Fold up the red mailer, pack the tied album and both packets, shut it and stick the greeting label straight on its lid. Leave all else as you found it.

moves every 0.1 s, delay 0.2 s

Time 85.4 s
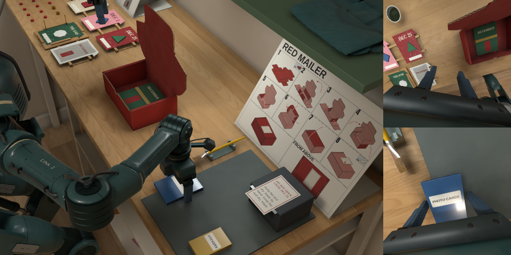C543 R492742444501600499548499413090e453676381 L430689578508600504500504400051e355651594

hold
R499501501501500501497
hold
R500501500501500500497
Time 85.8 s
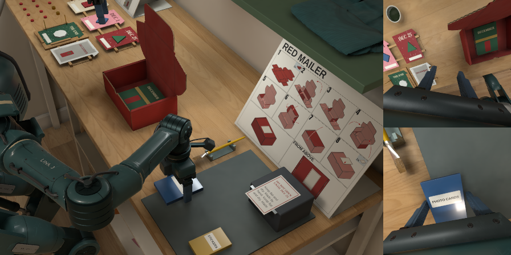C543 R492742444501600499548499413085e453676381 L430689578508600504500504400051e355651594

R500501500500500500500
R500501500500500500497
hold
R500501500501500500497
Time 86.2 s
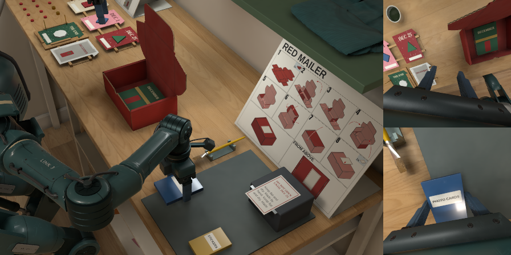C543 R492742444501600499548499413080e453676381 L430689578508600504500504400051e355651594

hold
hold
hold
R499475503
R498451509
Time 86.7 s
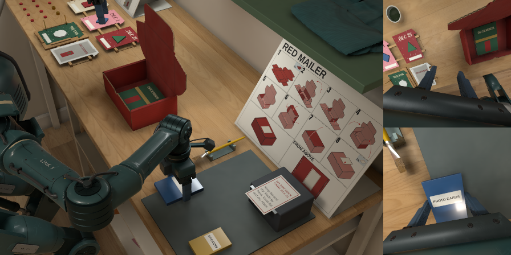C543 R492742444501600499548499413079e453676381 L430689578508600504500504400051e355651594

R494448526
R489462543e517478527
R486475555e521474538
R485483559e521476544
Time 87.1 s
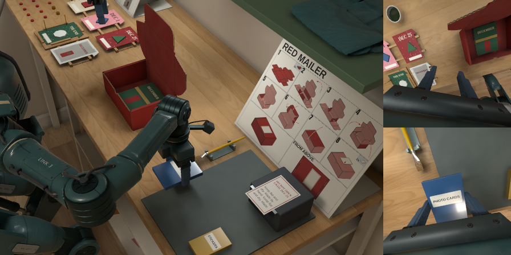C543 R490725452501600500549500413079e456670386 L430689577508600504500504400051e355651594

R484487561500499501500e520479549
R484488561e517481551
R483489561e513483552
R481492561e509486554
